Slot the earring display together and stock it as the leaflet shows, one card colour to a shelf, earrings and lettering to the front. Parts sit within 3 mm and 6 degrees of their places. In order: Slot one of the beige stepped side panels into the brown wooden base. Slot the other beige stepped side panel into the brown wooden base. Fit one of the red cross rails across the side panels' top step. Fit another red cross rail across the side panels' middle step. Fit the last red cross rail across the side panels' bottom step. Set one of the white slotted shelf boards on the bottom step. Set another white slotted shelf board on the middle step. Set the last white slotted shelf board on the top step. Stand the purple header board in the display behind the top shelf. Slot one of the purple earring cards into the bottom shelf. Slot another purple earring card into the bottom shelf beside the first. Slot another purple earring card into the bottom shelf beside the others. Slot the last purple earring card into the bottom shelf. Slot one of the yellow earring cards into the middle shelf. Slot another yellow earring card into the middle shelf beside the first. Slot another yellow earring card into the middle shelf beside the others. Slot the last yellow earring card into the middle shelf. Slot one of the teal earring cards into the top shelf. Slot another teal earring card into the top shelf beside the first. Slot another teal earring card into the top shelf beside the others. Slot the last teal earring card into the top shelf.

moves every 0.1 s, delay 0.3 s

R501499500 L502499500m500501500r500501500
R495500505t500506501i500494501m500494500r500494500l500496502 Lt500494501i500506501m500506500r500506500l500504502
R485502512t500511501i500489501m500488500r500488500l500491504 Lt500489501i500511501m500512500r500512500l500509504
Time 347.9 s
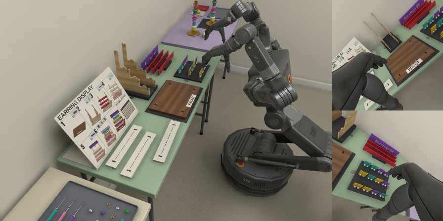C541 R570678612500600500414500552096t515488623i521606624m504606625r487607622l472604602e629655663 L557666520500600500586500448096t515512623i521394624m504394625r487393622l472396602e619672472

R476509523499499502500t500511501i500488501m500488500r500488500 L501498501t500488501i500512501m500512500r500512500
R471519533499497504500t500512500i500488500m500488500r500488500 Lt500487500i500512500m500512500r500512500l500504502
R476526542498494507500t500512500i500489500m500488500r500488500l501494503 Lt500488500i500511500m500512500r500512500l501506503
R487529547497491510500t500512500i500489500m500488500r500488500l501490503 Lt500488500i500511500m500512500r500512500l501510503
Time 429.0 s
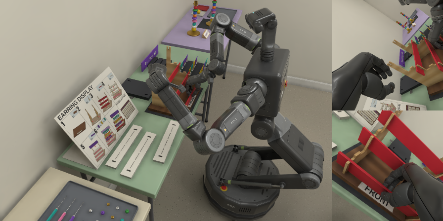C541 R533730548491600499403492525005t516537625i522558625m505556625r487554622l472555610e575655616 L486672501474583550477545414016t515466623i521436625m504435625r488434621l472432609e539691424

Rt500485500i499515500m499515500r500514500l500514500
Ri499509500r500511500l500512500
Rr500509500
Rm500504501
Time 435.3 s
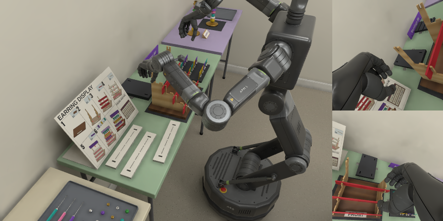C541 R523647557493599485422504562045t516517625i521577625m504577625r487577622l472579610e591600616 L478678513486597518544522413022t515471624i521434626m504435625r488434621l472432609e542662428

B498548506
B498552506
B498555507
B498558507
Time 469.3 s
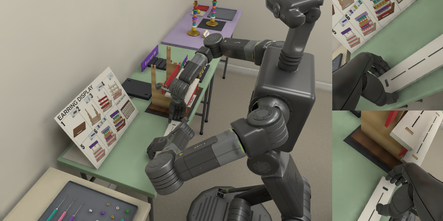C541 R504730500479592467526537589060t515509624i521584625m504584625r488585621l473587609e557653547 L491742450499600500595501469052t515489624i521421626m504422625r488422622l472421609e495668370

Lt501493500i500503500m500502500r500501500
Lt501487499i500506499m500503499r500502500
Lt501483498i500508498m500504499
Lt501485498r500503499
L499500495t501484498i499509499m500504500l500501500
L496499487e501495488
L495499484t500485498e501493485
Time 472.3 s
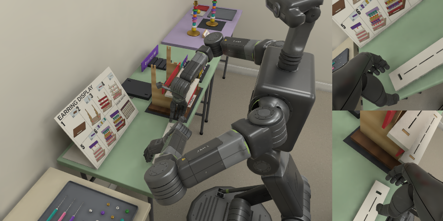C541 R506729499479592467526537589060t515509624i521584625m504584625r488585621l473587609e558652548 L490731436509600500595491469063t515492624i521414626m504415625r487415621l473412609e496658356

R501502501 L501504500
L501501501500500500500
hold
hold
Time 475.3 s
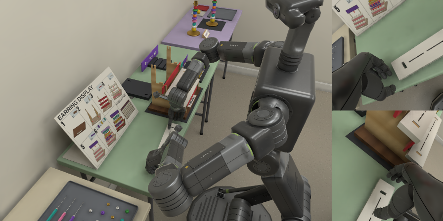C541 R504736497483596478524526594080t515499624i521594625m504594625r488595621l473596607e552656541 L490740430516599501595485472022t515472625i521435626m504435625r487434621l473432609e500658349

hold
hold
R499499495 L501500502
R497499491 L502500504
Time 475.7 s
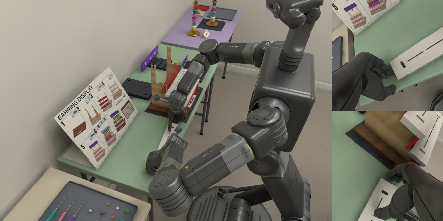C541 R504739497483596478524526594080t515499624i521594625m504594625r488595621l473596607e551658539 L490741430516599501595485472022t515472625i521435626m504435625r487434621l473432609e500659349

R496499487 L503499508
R497499488 L504499511
R499500490 L504499510i501499500
R500497493 L504497508
R500484495i500495501m500495500 L504484507m501499500e496492503
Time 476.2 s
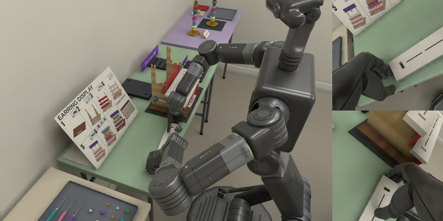C541 R503739494483596478524526594080t515499624i521594625m504594625r488595621l473596607e550658537 L490741432516599501595485472021t515472625i521435626m504435625r487434621l473432609e499660351

R500469496i500493502m500493501r500495501 L504468507e495484500
R501455500i500491502m500491501 L504453511e493478501
R502448504i500490502m500490501r499493501 L505446515
R503445511i500488502m501489501r499492501 L506444521i503500499m499500500
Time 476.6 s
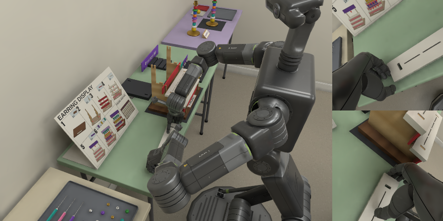C541 R502737493484596479524524594086t515499624i521600624m504600625r488599621l473596607e548657536 L491740433516599500595485473022t515472625i520434626m504435625r487434621l473432609e498660352

R504447517498500501500i500487501m501488500r500492501 L508446527
R506452523i500487501m501488500r500492501 L509450535i503501500e485481530
R507455529498501501500i500487501m500487500r500492501 L510453541501503499500e484481538
R508460533i500487501r500492501 L510457546i503502500e484481543
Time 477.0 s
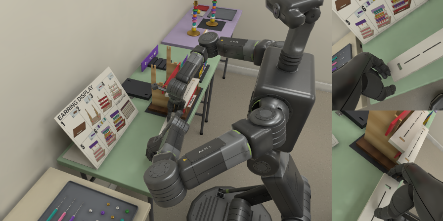C541 R503719496483596480524524594085t515499624i521599625m504599625r487598621l473596607e550647542 L491722436516599500595485473022t515472625i520434625m504434625r487434621l473432609e496651353

R509464537498501500500i500486501m500487500r500492501 L512462550501504500500e486484549
R509469539i500486502m501487500r500492501 L511467553e489487552
R508473542m501487500 L511471556502504500500e493488555
R507479544499501501500i500486502m500486500 L509477558i504502500e497491556
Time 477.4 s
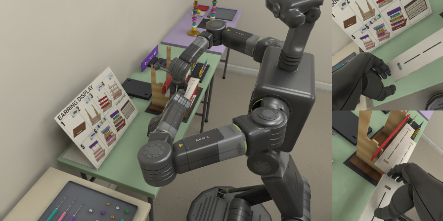C541 R506701509483596480526524594083t515499624i521597625m504597625r487596622l473596607e559637552 L493704449516599500595484473022t515472625i520434625m504434625r487434621l473432609e490644365

R505483546r500492500 L508481559502504500500e500493555
R503488546498501501500i500485501 L506486561502504500500e504495556
R502492547498501501500m501486499 L505490562502505500500e507497554
R502493547 L504492563e511497555
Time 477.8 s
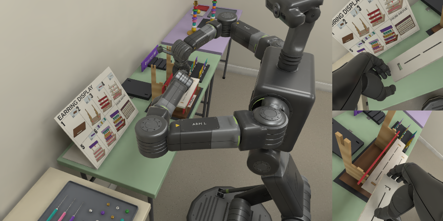C541 R510691528483597480528524593082t515499624i521596625m504596625r487595622l473596607e572631561 L495694468516599499594484471022t515472625i520435625m504434625r487434621l473432609e487640385

R501494547499501502500 L505492562503504499500i503499501e514497553
R501494547499502502500 L505491562503504499500e518497554
R500495546i500485501r500494501 L505492562503505500500e521498551
R501495546498501501500 L505493562e526497554
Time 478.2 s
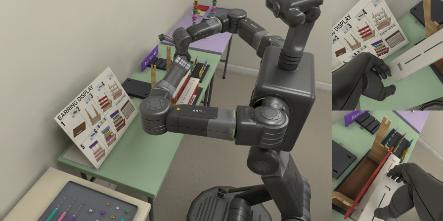C541 R511688549483597480530524592081t515499624i521595625m504595625r487594621l473596607e584630566 L495691489516599498594484469021t515472625i521436625m504434625r487434621l473432609e489638405

R499496544498501501500 L504494560503505500500
R494503536m500486499 L500502551i503500500
R488511523499500501500i499485501r500495500 L496510538
R487513509m500486500 L496511523
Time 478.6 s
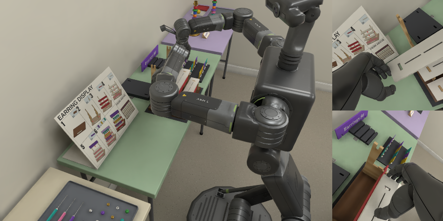C541 R513686571482596481533524591081t515499624i521595625m504595625r487594622l473596607e591630568 L495689511516599497593484467022t515472625i521435626m504434625r487434621l473432609e497637425

R489509498 L499506513i503499499
Rm500487500r500496500
L507499505502503500500
Rr500497500
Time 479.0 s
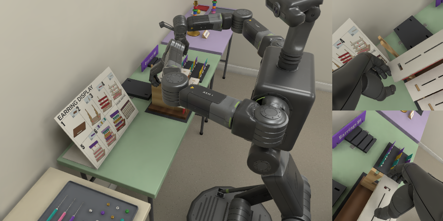C541 R511690585482596481534525591080t515499624i521594625m504594625r488593622l473596607e590631568 L492693526516599497592484465022t515472625i521435626m504434625r487434621l473432609e505639437

Ri500486501
Rr500498501 Li503501501
R495499491m501488499
hold
